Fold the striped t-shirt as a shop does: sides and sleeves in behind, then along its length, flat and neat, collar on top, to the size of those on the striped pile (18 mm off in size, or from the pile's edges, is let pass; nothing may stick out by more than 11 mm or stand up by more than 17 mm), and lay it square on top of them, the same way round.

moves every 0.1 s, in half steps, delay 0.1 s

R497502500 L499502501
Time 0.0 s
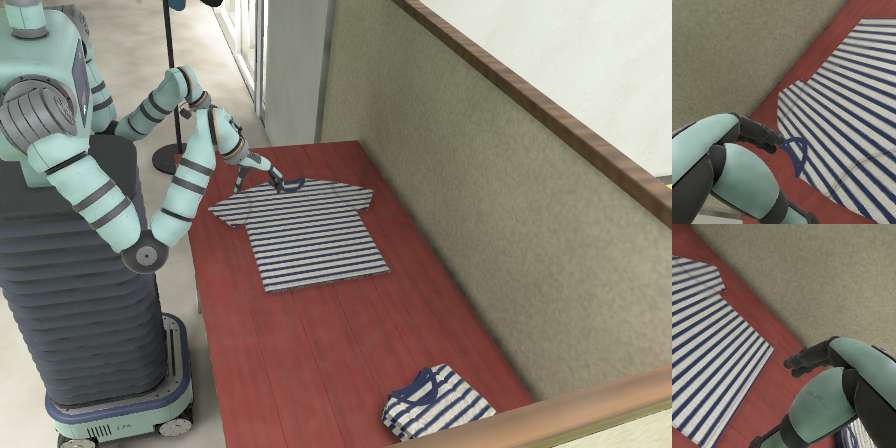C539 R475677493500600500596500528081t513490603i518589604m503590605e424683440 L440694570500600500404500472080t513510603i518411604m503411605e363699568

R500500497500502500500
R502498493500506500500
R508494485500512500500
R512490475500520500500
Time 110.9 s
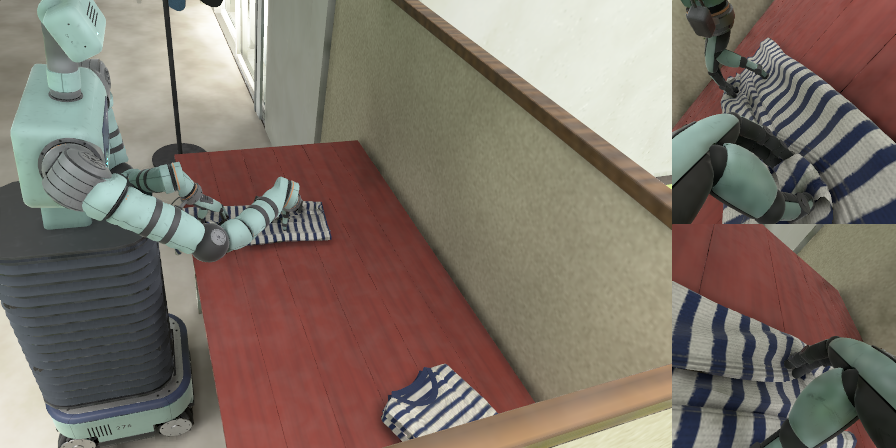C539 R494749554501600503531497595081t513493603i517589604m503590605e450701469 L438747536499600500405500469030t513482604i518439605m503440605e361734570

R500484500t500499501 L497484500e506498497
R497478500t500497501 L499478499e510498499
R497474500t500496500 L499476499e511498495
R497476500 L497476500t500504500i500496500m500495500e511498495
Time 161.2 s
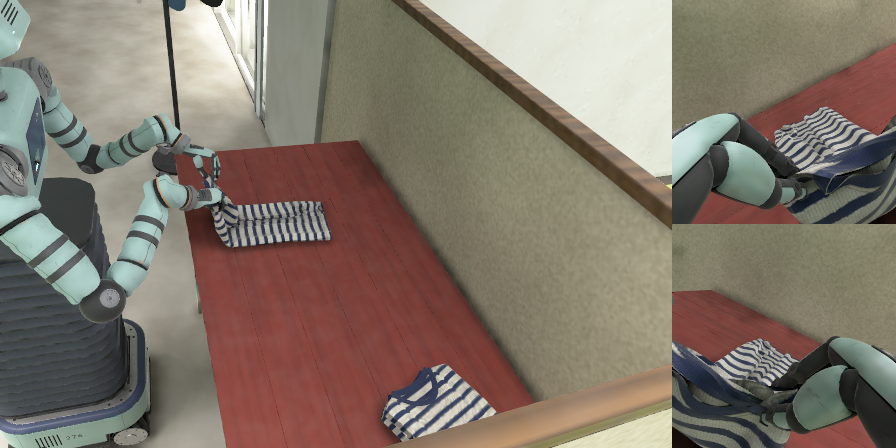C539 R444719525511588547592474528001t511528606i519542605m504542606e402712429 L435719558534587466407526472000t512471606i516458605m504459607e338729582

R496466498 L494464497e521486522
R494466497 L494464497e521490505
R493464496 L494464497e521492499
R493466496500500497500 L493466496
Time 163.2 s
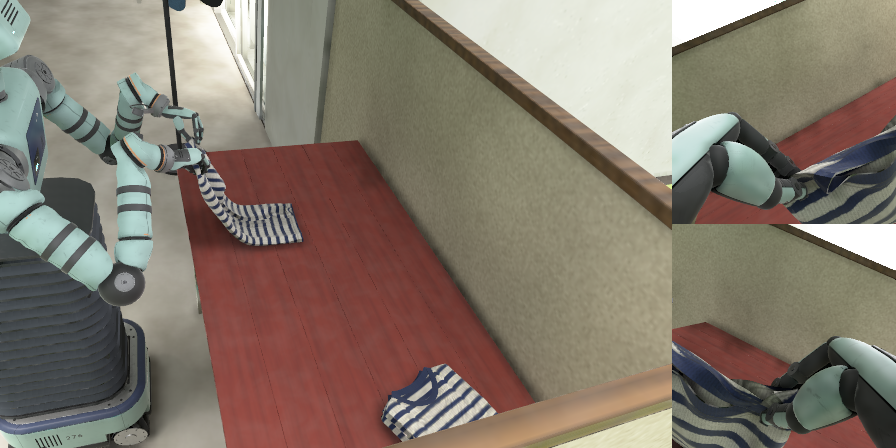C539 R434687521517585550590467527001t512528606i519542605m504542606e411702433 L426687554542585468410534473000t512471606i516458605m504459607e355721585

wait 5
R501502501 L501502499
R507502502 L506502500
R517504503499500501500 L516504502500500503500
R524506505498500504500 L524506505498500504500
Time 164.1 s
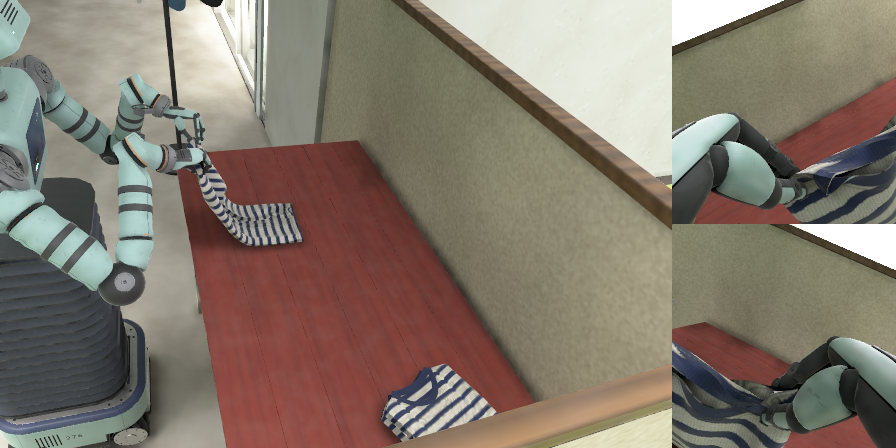C539 R436687522517585549590467527001t512528606i519542605m504542606e412702434 L427687554541585468410534473000t512471606i516458605m504459607e355721585

R532508505498500507500 L534508507497500506500
R538510508498500507500 L538510508497500508500
R539512510498500507500 L539512507498500507500
R539514507497502506500 L539514507498500507500
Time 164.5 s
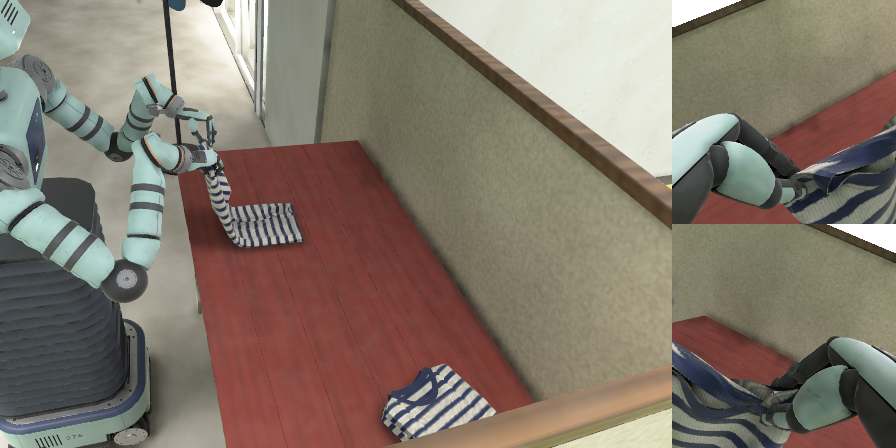C539 R444689523512587548592472527001t512528606i519542605m504542606e413700434 L435689556536587467408528473000t512471606i516458605m504459607e359718585

R539516507497502506500 L539516507498500507500
R538516508498500507500 L539516507498500507500
R537516507498500507500 L537516507497500506500
R537518507498500504500 L537518507497500506500
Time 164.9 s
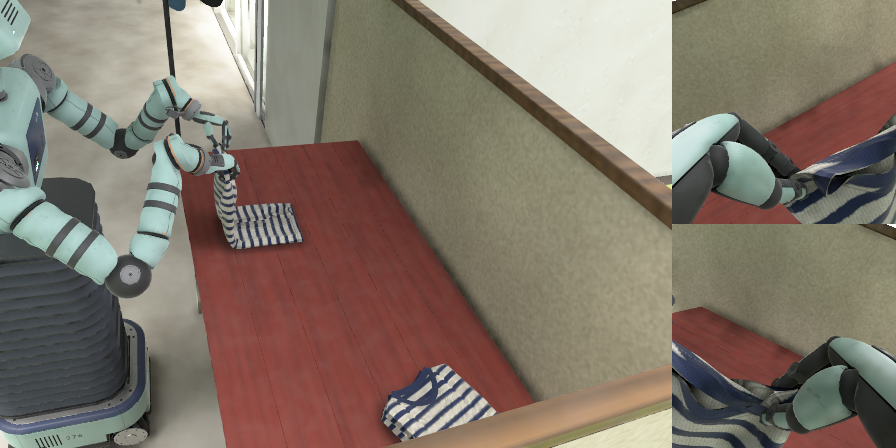C539 R453692525507588546594478527001t511528606i519542605m504542606e415699436 L444693557531589465406522473000t512471606i516458605m504459607e363715586

R535520505500500503500 L537520507
R535522505500500503500 L535522505500500503500
R535524505 L532524505
R534524504499500501500 L532524505499500501500
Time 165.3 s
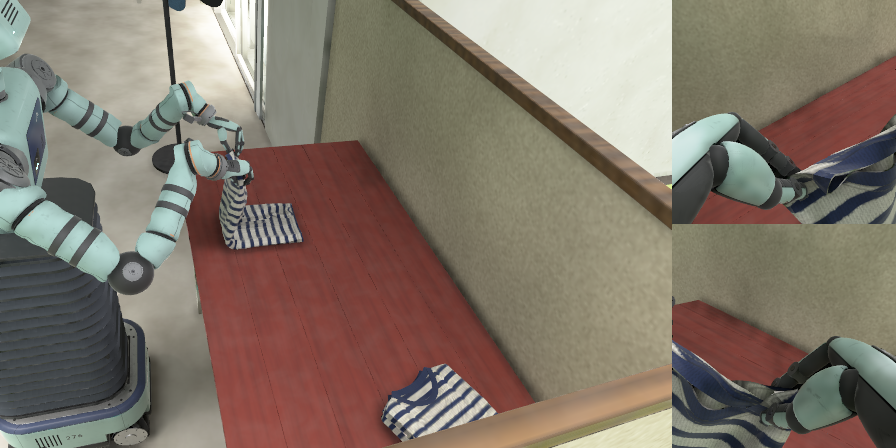C539 R462697526505589545594481528001t511528606i519541605m504542606e415698438 L453697559528589464405518473000t512471606i516458605m504459607e366713586

R534526504500500503500 L532526505499498501500
R532528505500500503500 L532528505500498503500
R531530504 L531530504500500503500
R528530504500502503500 L530530502499500501500
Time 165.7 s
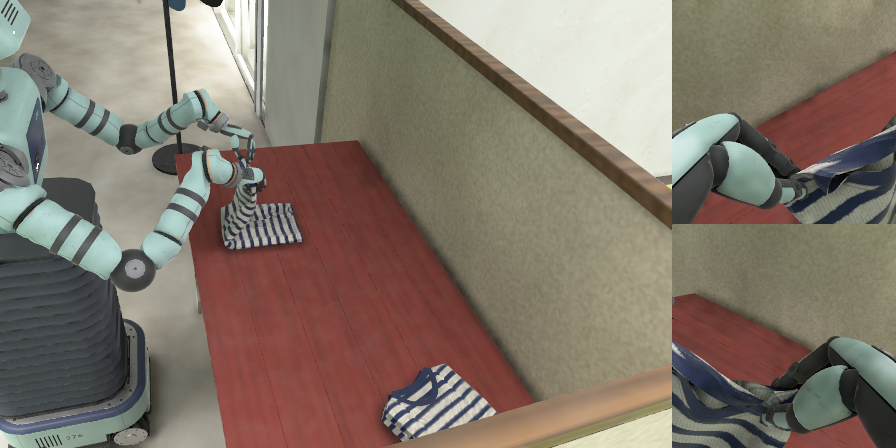C539 R470703527502589545594483528001t511528606i519541605m504542606e416698440 L461703560526590464405516472000t512471606i516458605m504459607e368711586

R525526504 L525526504499500501500
R521520502499500501500 L520520503
R511514500 L513514502500500500500
R506508500 L506510500
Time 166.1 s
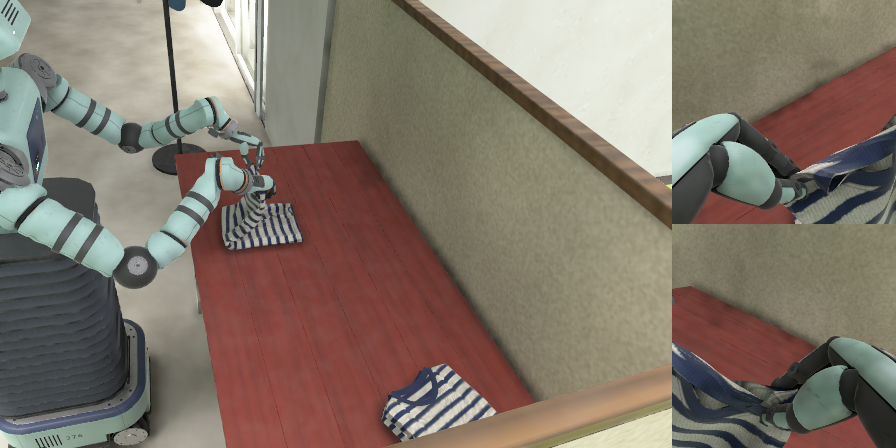C539 R475708528501590544595485528001t511528606i519541605m504542606e416698442 L466708561524590463405515473000t512471606i516458605m504459607e370709585

hold
hold
R497502500
hold
hold
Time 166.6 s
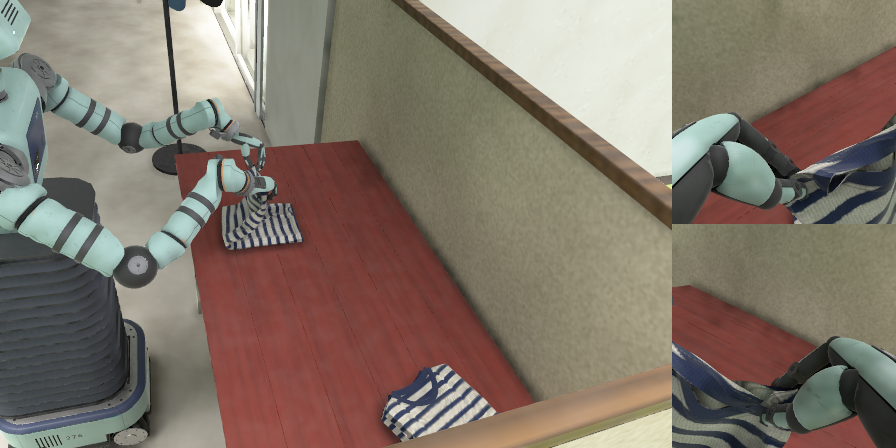C539 R476709528501590544595485528001t511528606i519541605m504542606e416698442 L467709561524590463405515473000t512471606i516458605m504459607e370709585

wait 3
R497498500
Re507498499 L499498499e506504500
R499498499e511504498 Le510510502
Re514514500 Le514518503
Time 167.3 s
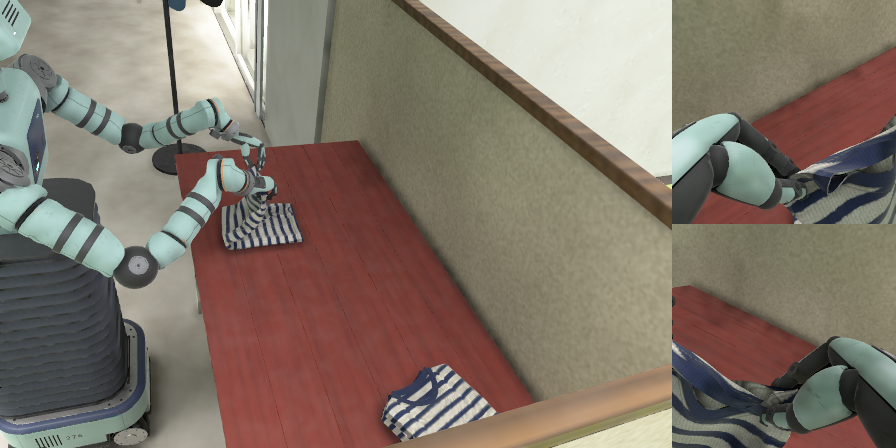C539 R475709528501590544595485528001t511528606i519541605m504542606e416698442 L467709561524590463405515473000t512471606i516458605m504459607e370709585

Re517518501 L499498501e518522502
Re518522502 Le521526502
Re523524504 Le524528502
R497498500e524526502 Le527530502
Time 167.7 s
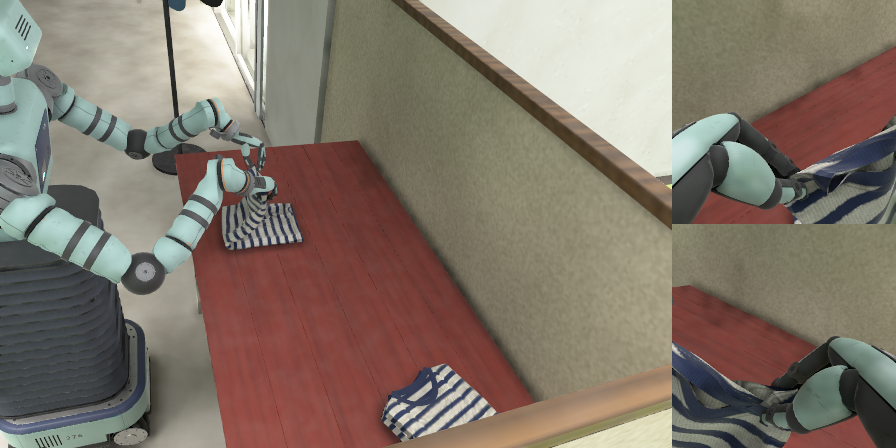C539 R476709528501590544595485528001t511528606i519541605m504542606e420702442 L467709561524590463405514472000t512471606i516458605m504459607e374714586

Re525526504 Le528530504
Re525524504 L499498499500500500500e528528504
R497500500e524522505 Le528526501
Re523520504 Le525524501
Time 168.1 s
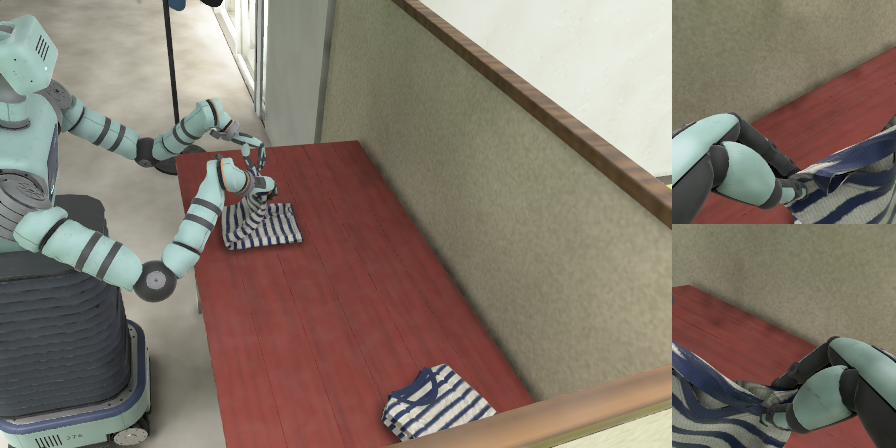C539 R476709528501590544595485528001t511528606i519541605m504542606e425708442 L467709561524590463405514472000t512471606i516458605m504459607e379721586

R497500500e521518505 L497500500e523522501
R497502500e515514505 L497502500e518516502
Re511510503 Le513512502
L497502500
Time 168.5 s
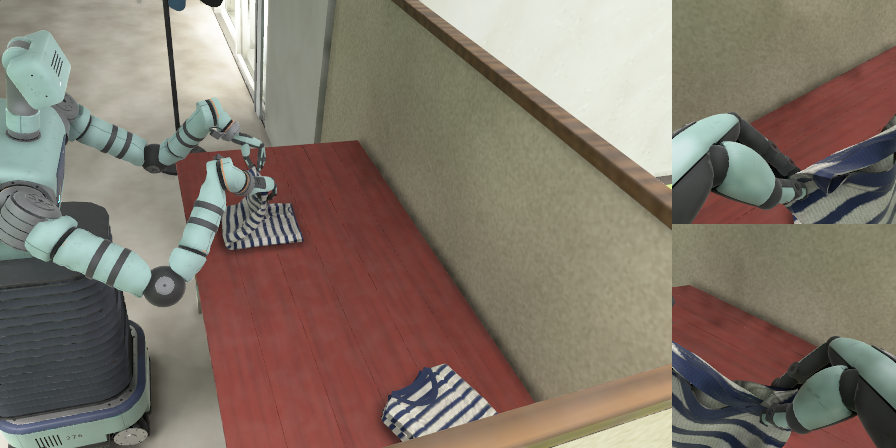C539 R476709528501590544595485528001t511528606i519541605m504542606e429712443 L467709561524590463405514473000t512471606i516458605m504459607e384727587

hold
hold
hold
hold
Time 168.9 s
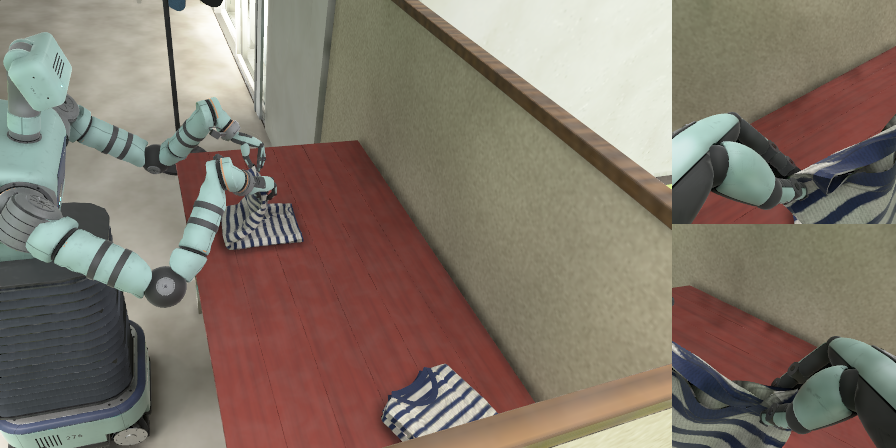C539 R476709528501590544595485528001t511528606i519541605m504542606e430713443 L467709561524590463405515472000t512471606i516458605m504459607e385727587

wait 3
R500504500 L500502500
R501506501499500501500 L501504501
R504510502 L504508502500500503500
R506512503500500503500 L506514503
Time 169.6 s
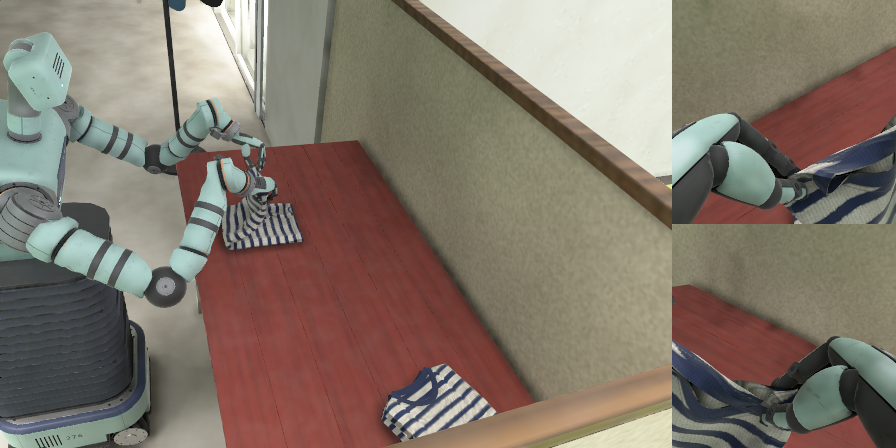C539 R476709528501590544595486528001t511528606i519541605m504542606e430713443 L467709561524590463405514473000t512471606i516458605m504459607e385727587

R508518503500500503500 L508516503499500501500
R511520503500500503500 L511520506498500504500
R513522505498500504500 L512522507
R514524506498500504500 L514522506500498503500
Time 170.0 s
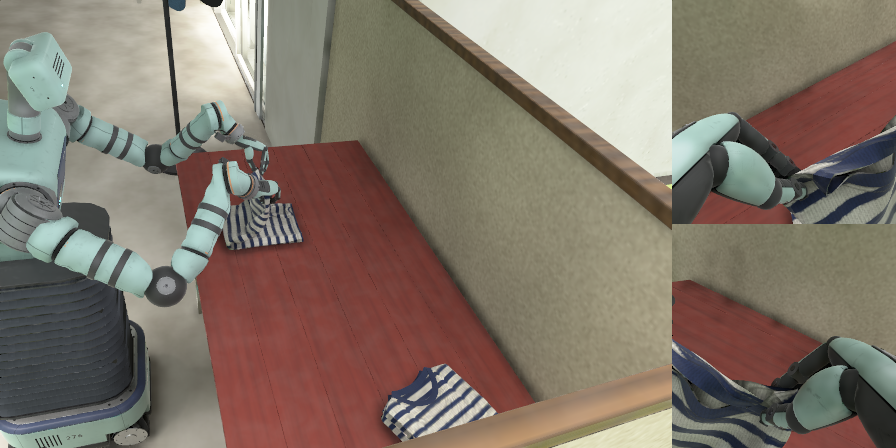C539 R478713529499590544595488528001t511528606i519541605m504542606e430714444 L469713562522590462405511473000t512471606i516458605m504459607e385727587

R514524506498500504500 L514522506498498504500
R513522505498500504500 L513522505498500504500
R511522506 L513524505
R512524507500500503500 L514524506500500503500
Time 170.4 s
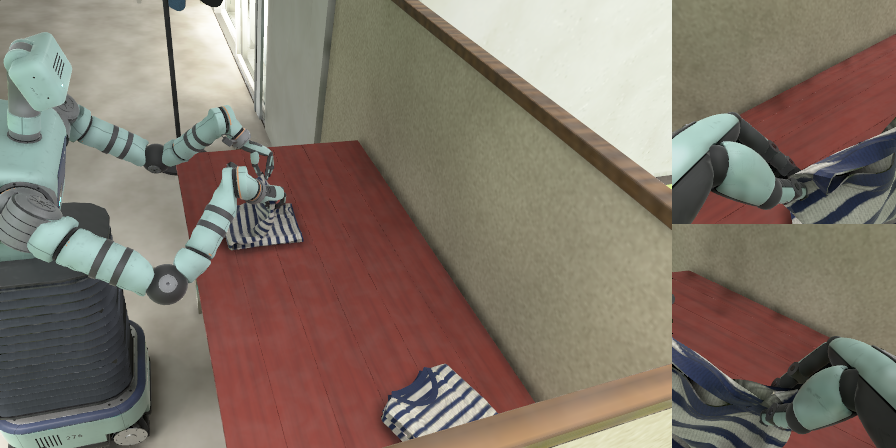C539 R482718530495590542596492528001t511528606i519541605m504542606e430714447 L473718563519590462404508472000t512471606i516458605m504459607e385727587

R514524506498500504500 L512522507498500504500
R514524506498500504500 L512522507498500504500
R513524505498500504500 L512524507498500504500
R511524506498500504500 L514524506
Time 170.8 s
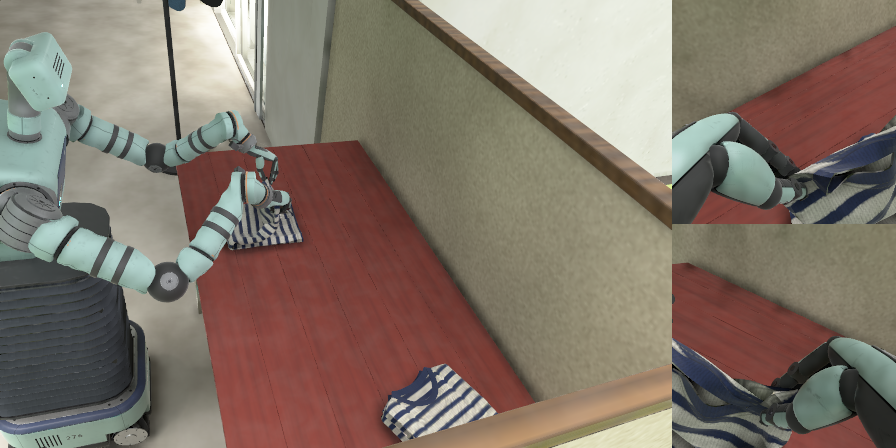C539 R485723532492591542596495529001t511528606i519541605m504542606e430715449 L476723565516591461404505472000t512471606i516458605m504459607e386726587

R511524506498500504500 L513522505498500504500
R514524506498500507500 L511524506498500507500
R512522507498502507500 L512524507498498507500
R512522507498502507500 L512522507498498507500
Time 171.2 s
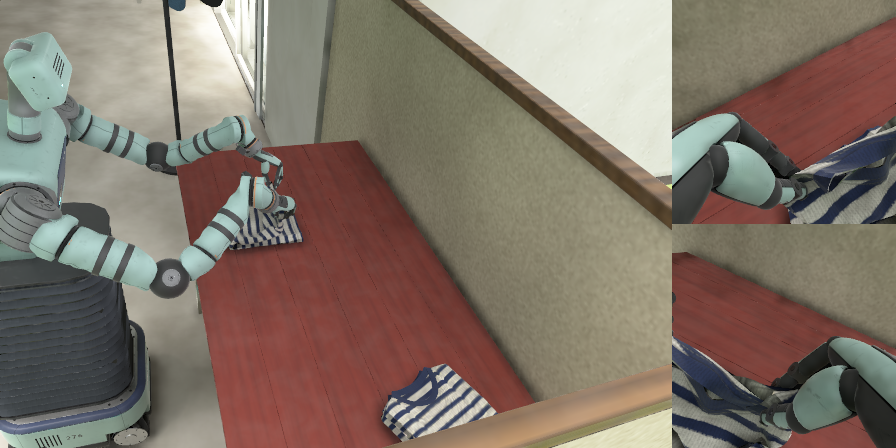C539 R488728533488591540596500529001t511528606i519541605m504542606e430715452 L479728566512591460404501472000t512471606i516458605m504459607e387724587

R514524506498500507500 L512522507496500507500
R512524507498500507500 L512524507496500507500
R510522507497500506500 L511522506498500507500
R510520505497500506500 L510520505500500506500
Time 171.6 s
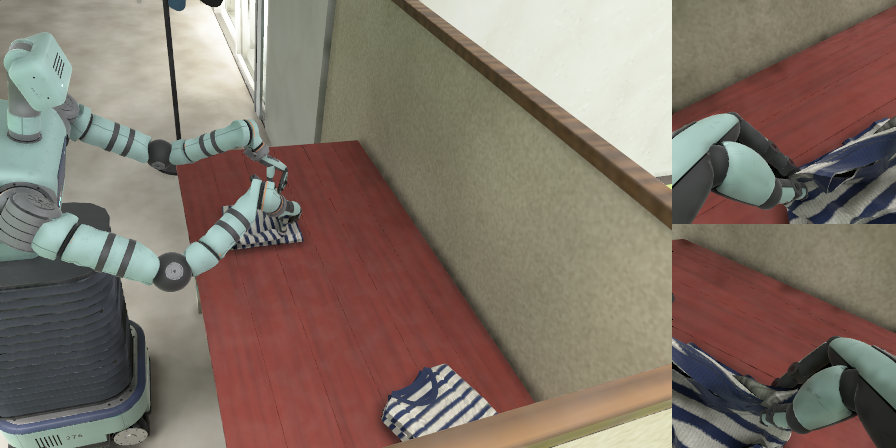C539 R491733535483590539596506528001t511528606i519541605m504542606e430714456 L483733568507590457404494472000t512471606i516458605m504459607e389722586

R507518504498500504500 L507518504500500506500
R505514506498500504500 L507514504
R506508503 L504510504499500501500
R501504501 L500506503
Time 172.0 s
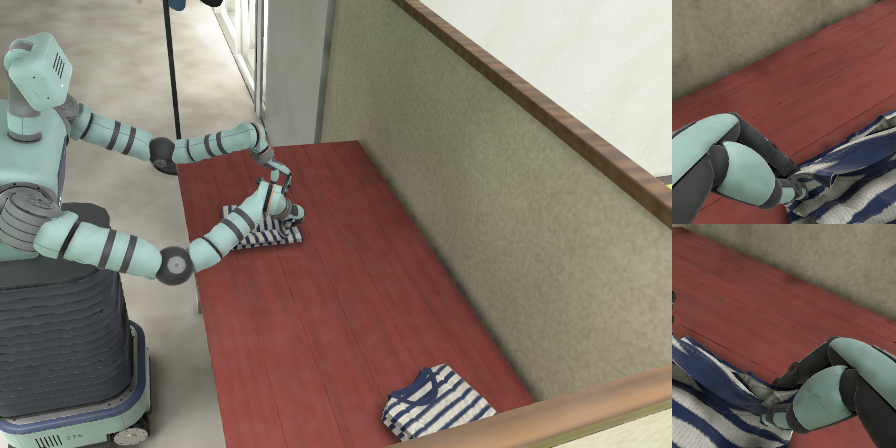C539 R493737536479590538595510528001t511528606i519541605m504542606e430713460 L485737569503590457404490472000t512471606i516458605m504459607e391719586

hold
hold
R499502499 L500502500
R501504499 L501504501
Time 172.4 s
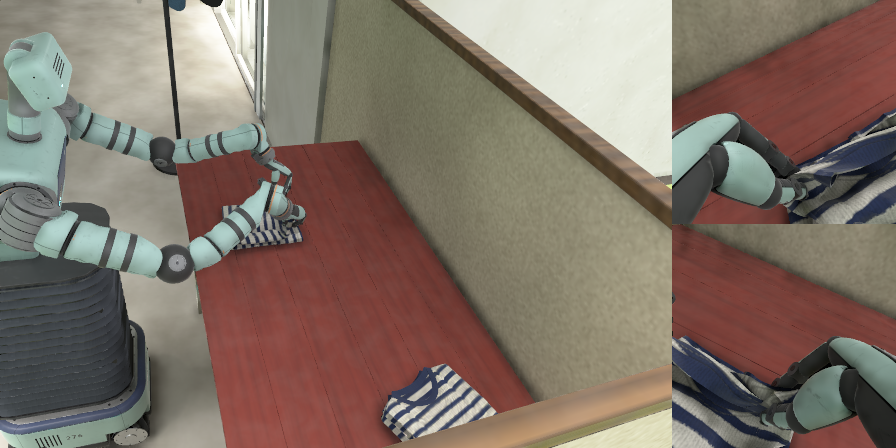C539 R494738536479590537595510528001t511528606i519541605m504542606e430712461 L485738569503590456405490472000t512471606i516458605m504459607e391719586

R504506502 L503504503
R504506502 L504504504
R506508500 L504504504
R507506502501500499500 L504506504501500499500
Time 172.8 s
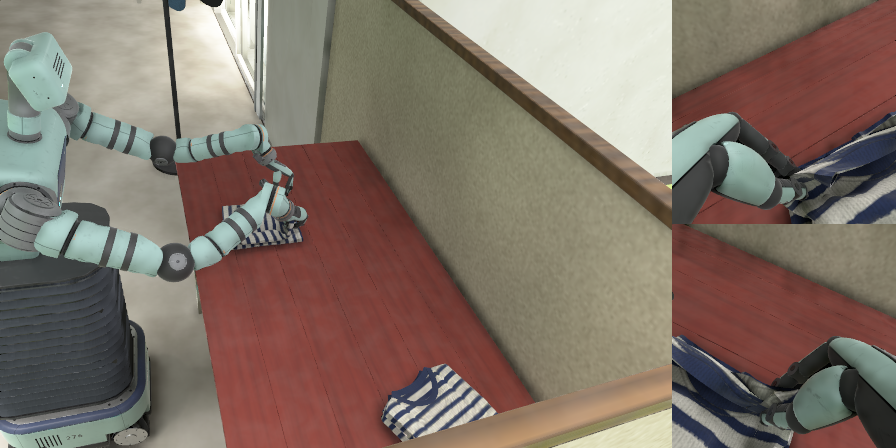C539 R495739537479590537595510528001t511528606i519541605m504542606e431712461 L486738570503590456405490472000t512471606i516458605m504459607e391718586

R507506502 L504506504
R504506502 L504506504
R506506500501500499500 L504506504
R506506500 L506506503501500499500
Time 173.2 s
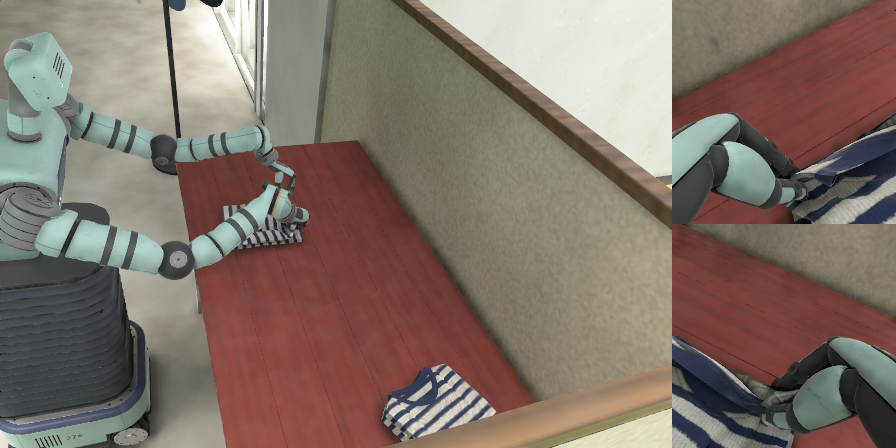C539 R497740537479590538595510528001t511528606i519541605m504542606e431712463 L488740571503590457404490472000t512471606i516458605m504459607e392717586

R504506502 L504504502
L501502501
R499502499
R499502499
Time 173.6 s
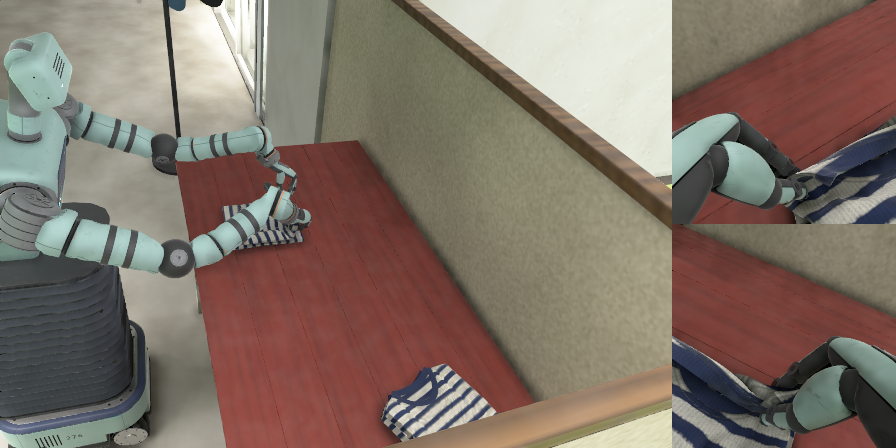C539 R498741537480590538595509529001t511528606i519541605m504542606e431711464 L489740572504590457404491472000t512471606i516458605m504459607e393716585

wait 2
Rm500495497 Lt502485495
R500500500500500497500t502510497i498498499m500502499 L500500500t501491497i501502499m499500498
R500500500502500496500t501497499i499511501m500513500 L501500501502500496500t501504499i502486502m499486500
R501500501502500496500t501488499i500521501m500517500 L501502501t501513499i501480500m499476501
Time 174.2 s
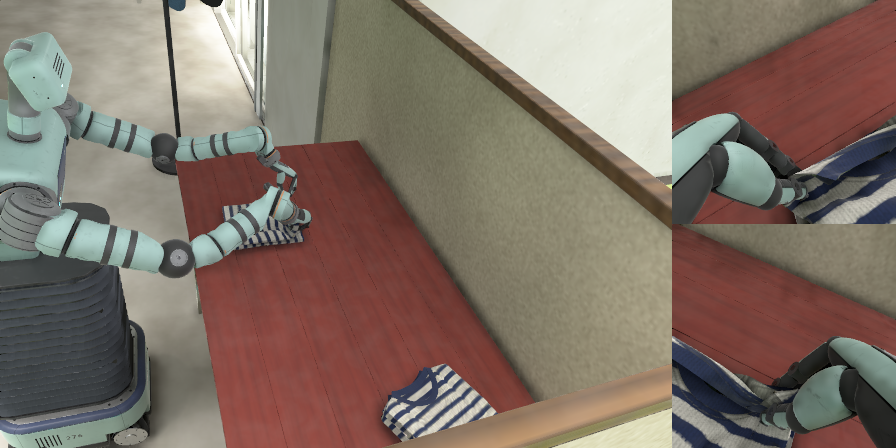C539 R498741537481590539596508529003t511528606i519543606m503544606e431711464 L489740572504590458404491472001t512471605i517457606m504458606e393716585

R503500500500500494500t501485499i499521499m500516499 L501502501500498494500t500516499i500479499m500481499
R503500500502500493500t501488499m500512499 L503500500502498493500t500511500i500488499
R501500501503500494500t500495500i499505499m500506500 L503500500502500493500
R501500501503500494500t500499500
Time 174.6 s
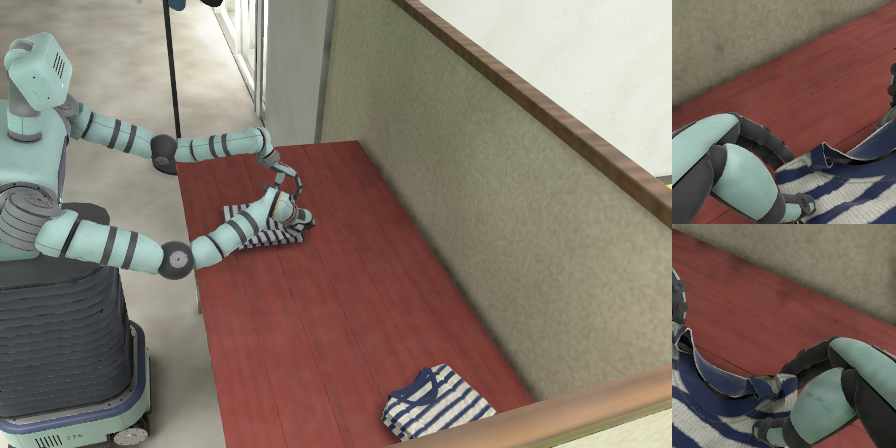C539 R500741538485590540596504529037t513514604i518565605m503563605e430712463 L491740572509591459404496471035t513485605i518436605m503437605e392717586

R503502500502500493500 L501500501502500496500m500499500
R503502500500502494500 L503500500502500493500
R501500501500502494500 L503502500502500493500
R501500501502500493500 L503502500502500493500
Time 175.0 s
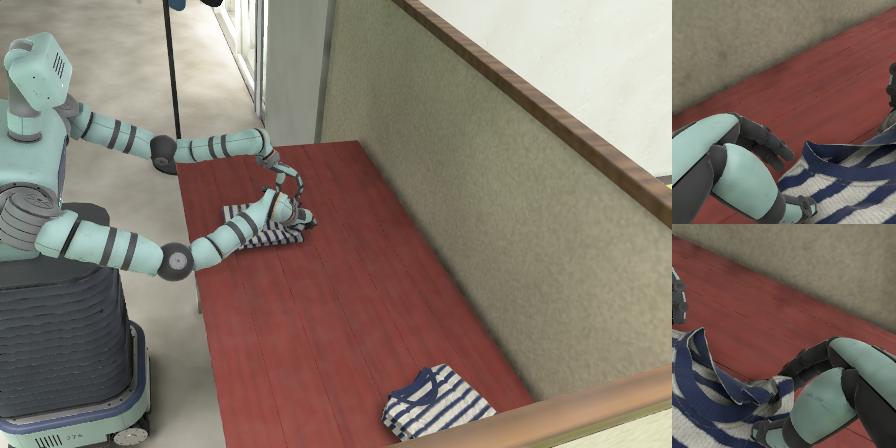C539 R501741538489591541596499528037t513514605i517565605m503564606e430713463 L492740572512591460404500471037t513486605i518436606m503436605e392718586

R503500500503500494500 L501500501
R503500500502500496500 L501500501502500496500
L501500501502500496500
R500500500500500497500 L500500500
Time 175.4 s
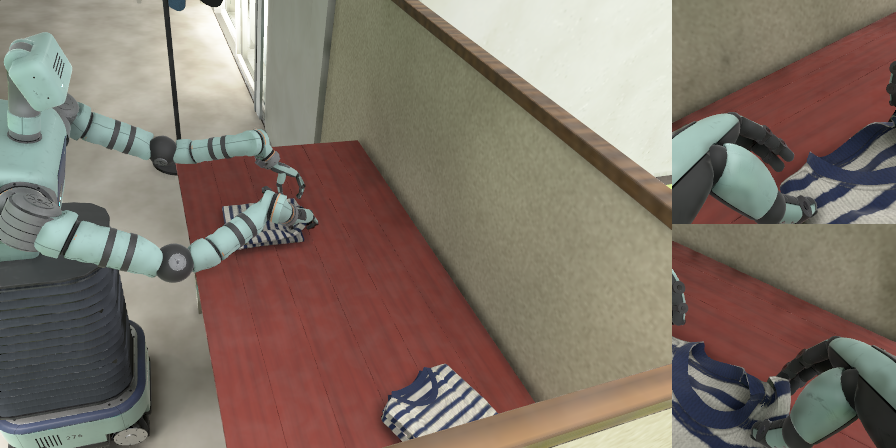C539 R502741538492591542596496528037t513514605i517565605m503564606e430714462 L493740573516591461404504471037t513486605i518436606m503436605e391718586

hold
hold
hold
R499502501501500499500
R501502501 L499500499501500499500
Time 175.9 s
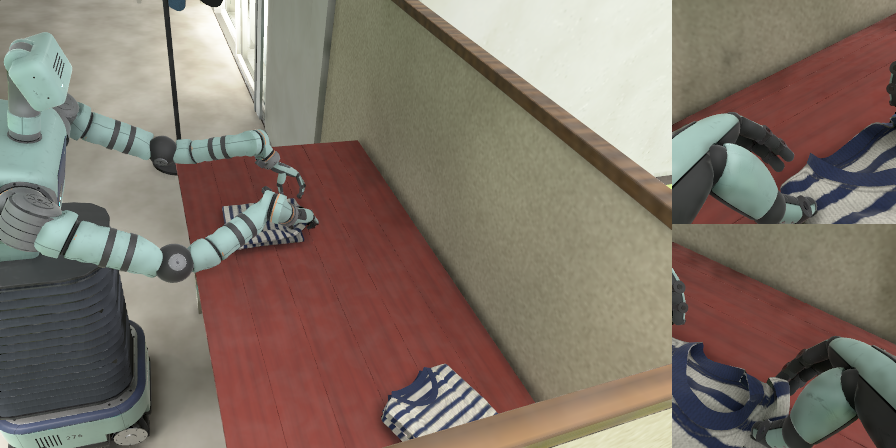C539 R502741538493591542596494528037t513514605i517565605m503564606e430714462 L493740573516591461404505471037t513486605i518436606m503436605e391718586

R504500502500500497500 L499498499
R507498504502500496500 L500498500501500499500
R508500506502500493500 L499494501
R511500506503500492500 L499492501503500497500
